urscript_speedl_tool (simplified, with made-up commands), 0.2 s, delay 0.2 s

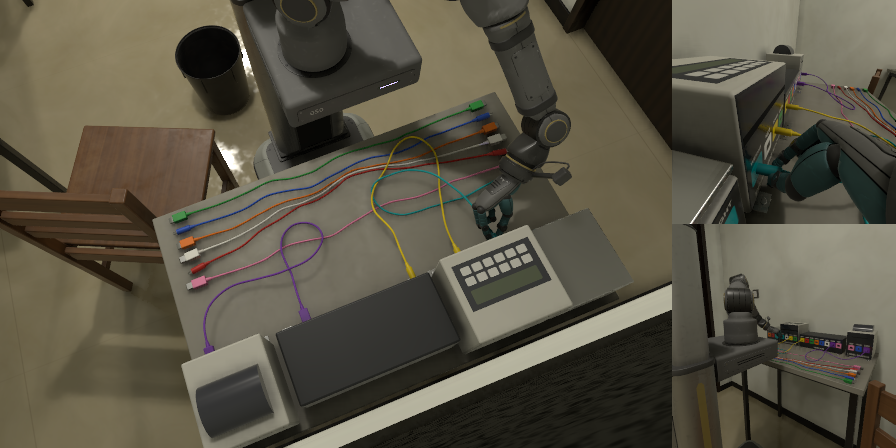R 249 920 314, 15 76 -64, -97 0 -23, 1, tips 11 29 104, 15 47 106, 6 38 52. Base. Camera 974, -5 94 35, 100 5 0

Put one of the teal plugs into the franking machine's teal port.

speedl(in_tool([-0.009, -0.014, -0.084, 0.34, 0.01, -0.35]), a=5)
rq_move(239)
set_thumb([0.000, -0.017, -0.003])
set_index([-0.001, 0.018, -0.003])
set_middle([0.000, 0.000, 0.000])
set_base([0.000, 0.000, 0.00])
